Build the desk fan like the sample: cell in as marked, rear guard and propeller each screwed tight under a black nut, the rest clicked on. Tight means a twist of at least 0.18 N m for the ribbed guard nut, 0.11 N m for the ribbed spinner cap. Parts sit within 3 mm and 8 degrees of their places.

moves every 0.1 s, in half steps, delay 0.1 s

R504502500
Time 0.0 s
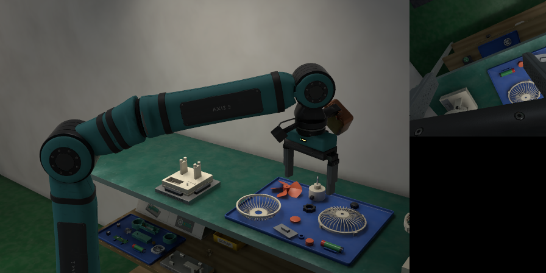C522 R555637498500600500436500577110

R510508511500490500500
R518520527500472500500
R533546551500448500500
R546576573500426500460
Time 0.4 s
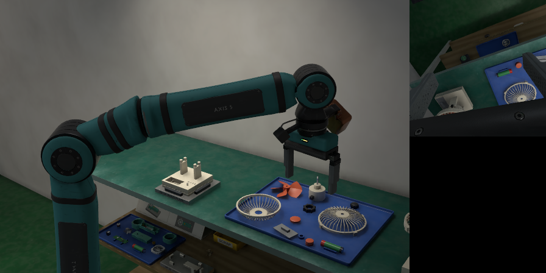C522 R557639500500600500430500572110

R555602586500410500460
R557618594501404502460
R557624594501404502460
R557626594501404502460
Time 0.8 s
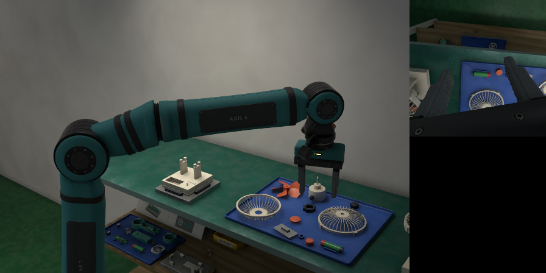C522 R565655514500600500404500529056

R556628593500406500478
R553630592500406500500
R554632589502410499500
R553634587503410501500
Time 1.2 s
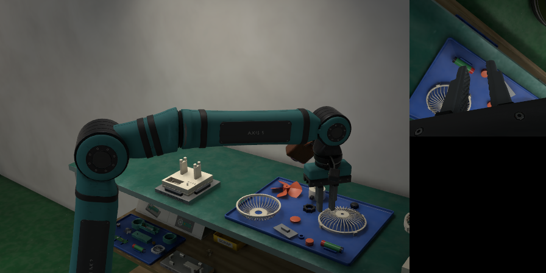C522 R574675529500600499403500476023

R551632582501416502500
R545628576501422502500
R535610561500438500500
R525588541502458499500
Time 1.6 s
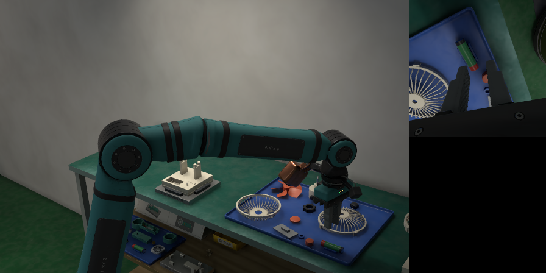C522 R582696542500600499425499434023

R516558523502476499500
R510530511
hold
hold
